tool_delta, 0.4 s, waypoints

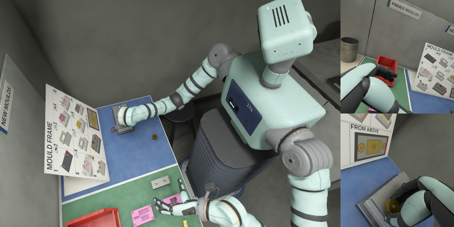R -203 819 528, 0 100 0, -48 0 87, 21, tips 12 22 104, 20 56 105, 5 55 105. L 22 653 159, -49 44 75, 79 -15 60, 81, tips 13 10 103, 18 -89 104, 3 -89 105. Base. Camera 1682, 4 81 59, 100 -4 0

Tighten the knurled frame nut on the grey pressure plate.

R501499499500500424505t499497500i500503500m500502500 L500500500500500500500 B500500500
